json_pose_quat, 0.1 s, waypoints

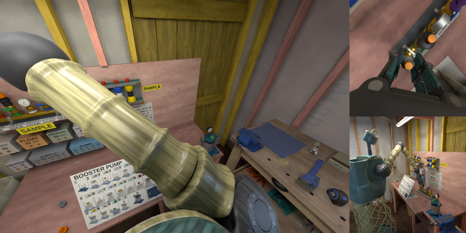R 726 -276 143, 1 -30 -95, -100 -8 2, 28. Base. Head -49 35. Camera 109 -67 821, 53 -62 -58, -76 -65 0
{"arm": {"position": [0.726, -0.276, 0.143], "rotation": [0.108, 0.726, -0.671, 0.105], "gripper": 0.028}, "base": [0.000, 0.000, 0.000], "head": [-0.859, 0.618]}

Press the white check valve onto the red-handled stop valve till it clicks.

{"arm": {"position": [0.727, -0.274, 0.145], "rotation": [0.103, 0.728, -0.669, 0.106], "gripper": 0.056}, "head": [-0.846, 0.619]}
